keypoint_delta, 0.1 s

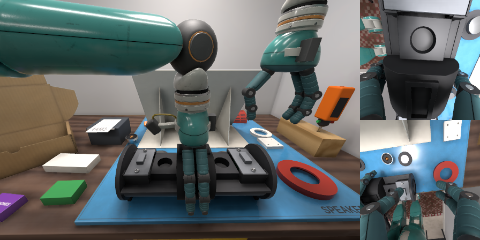R 201 92 252, 0 100 -1, 100 0 -7, 66, tips 0 -42 145, 12 41 147, -12 41 147. L 28 210 207, 4 100 1, -2 -1 100, 126, tips 0 75 145, 12 -74 146, -12 -74 147. Base. Head -9 23. Camera 1077, 0 39 92, 100 0 0

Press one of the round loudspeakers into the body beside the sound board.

R500500500496499501505499500t500500500i500501500m500500500 L500498500t500501500i500500500m500500500 B500500500
